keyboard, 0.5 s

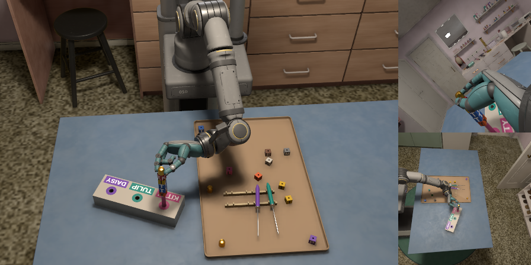R -83 838 702, -43 5 -90, -90 0 43, 3, tips 13 28 104, 13 51 105, 5 38 53. Base. Camera 1852, 0 71 70, 100 0 0

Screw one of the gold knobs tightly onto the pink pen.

> a3 q42 z5 thumb -3 -10 2 index -1 12 2 middle 0 0 1
